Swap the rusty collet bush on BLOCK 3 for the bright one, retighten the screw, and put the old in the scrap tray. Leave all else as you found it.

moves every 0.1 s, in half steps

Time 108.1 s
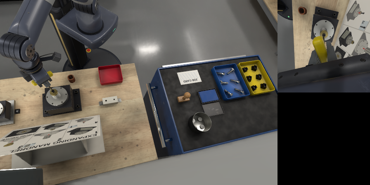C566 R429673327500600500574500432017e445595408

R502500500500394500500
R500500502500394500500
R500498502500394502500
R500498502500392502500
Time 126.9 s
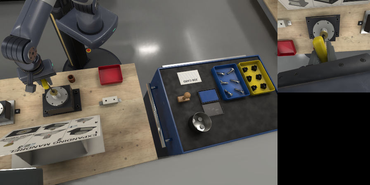C566 R429675327500600500411500455017e445595407

R502496500500454500500
R502498500500416500500
R500498502500396500500
R500498502500396500500
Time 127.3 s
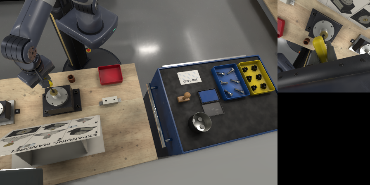C566 R429675327500600500454500411017e445595407

R500500502500394500500
R500500500500394502500
R500498500502394502500
R502498502502394500500
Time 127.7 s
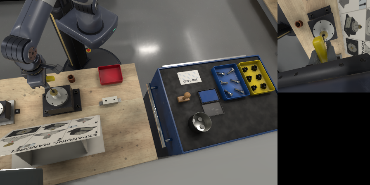C566 R429675327500600500532500405017e445595407

R502500502500394500500
R500498502500394500500
R500498502500394500500
R500500500500394500500
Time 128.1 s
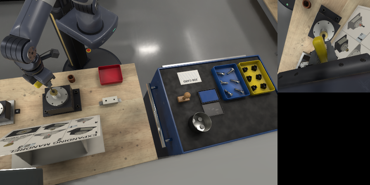C566 R429675327500600500590500456017e445595407

R500498500500392502500
R500498502500392502500
R502498502500394500500
R502500502502394500500
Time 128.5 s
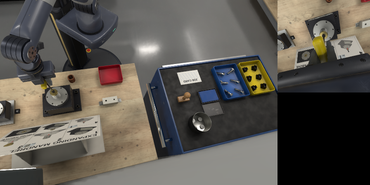C566 R429675327500600500594500535017e445595408

R500500500502392502500
R500498500500392502500
R500498502500394500500
R500498502500394500500
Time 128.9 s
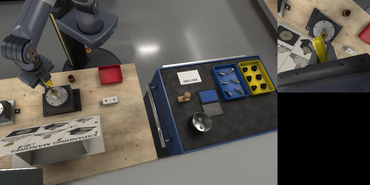C566 R429675327500600500539500592017e445595407

R502498502500394500500
R502498502500394500500
R500500502500394502500
R500500500500396502500
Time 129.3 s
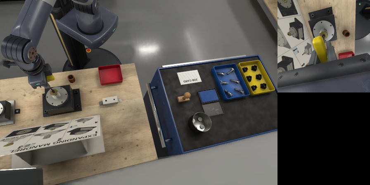C566 R429675327500600500461500592017e445595407

R502498500500392500500
R500498502500400500500
R500502502500440500500
R500504502500478500500
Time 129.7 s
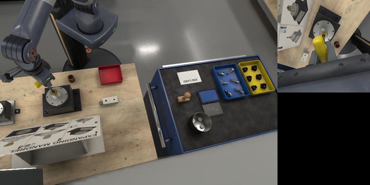C566 R429675327500600500417500556017e445595407

R500506500
R500506500
R502506502
R502506502
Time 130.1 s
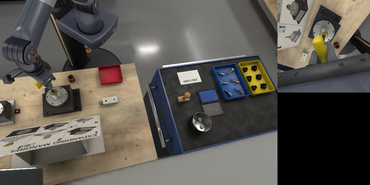C566 R429677327500600500417500555017e445595407

hold
hold
hold
R500498502500544500500
R500498502500590500500
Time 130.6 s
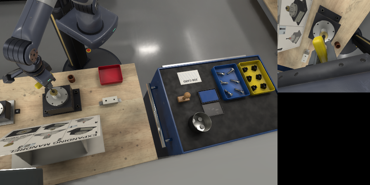C566 R429677327500600500424500565017e445595407

R500498502500608500500
R500498502500608500500
R500498502500608500500
R500498502500608500500
